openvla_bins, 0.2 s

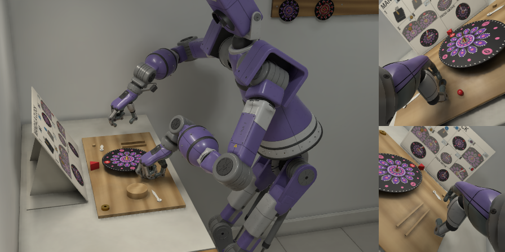R -261 -4 2066, -3 91 41, -86 19 -47, 34, tips 15 13 111, 15 81 112, 6 44 74, -10 40 66. L -132 187 1827, -2 92 40, 96 -9 26, 9, tips 17 -29 107, 18 -62 108, 6 -44 63, -10 -42 56. Base. Camera 921, 3 -92 -40

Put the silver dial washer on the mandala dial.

128 128 128 128 128 128 92 128 128 128 128 128 128 128 128 128 128 128 128 123 110 127 128 128 128 0 128 128 128 128 128 128 128 128 128 128 128 128 128 128 128
